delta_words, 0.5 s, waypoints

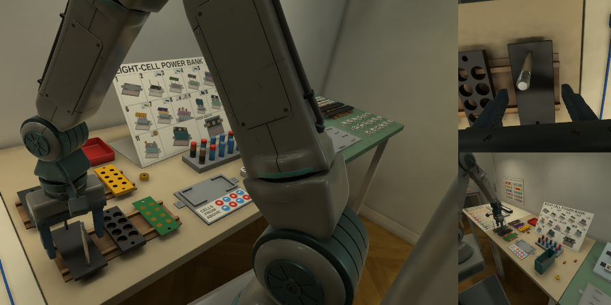R -238 442 401, 0 100 0, -73 0 -69, 74. Camera 1282, 6 48 88, 99 -12 0

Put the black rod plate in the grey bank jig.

R down 12 tipaway 0 close 40
